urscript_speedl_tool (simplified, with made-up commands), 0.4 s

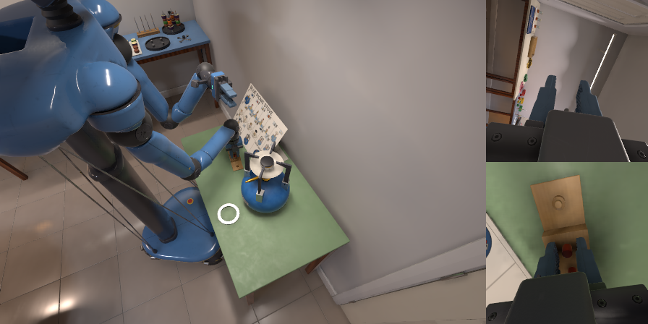R -89 1002 792, 0 100 0, -97 0 -25, 25. L -61 513 660, 51 -2 -86, 9 -99 8, 29. Base. Camera 1046, -3 80 59, 100 4 0

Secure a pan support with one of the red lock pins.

right: speedl(in_tool([0.000, 0.000, 0.001, 0.00, 0.00, 0.00]), a=5)
right: rq_move(254)
left: speedl(in_tool([0.000, 0.000, 0.000, 0.00, 0.00, 0.00]), a=5)
left: rq_move(175)
set_base([0.000, 0.000, 0.000])
